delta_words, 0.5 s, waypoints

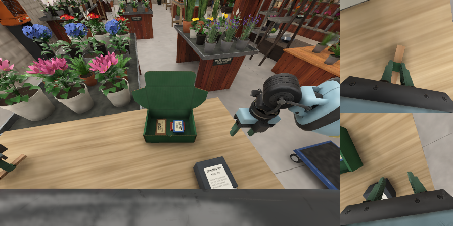R 284 394 229, 1 100 0, 100 -1 0, 61. L -674 505 130, -6 98 -17, -94 -1 33, 20. Base. Head 0 50. Camera 547, 0 77 64, 100 0 0

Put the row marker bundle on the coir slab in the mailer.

R right 0 L up 43 away 1 tipaway 0 close 19
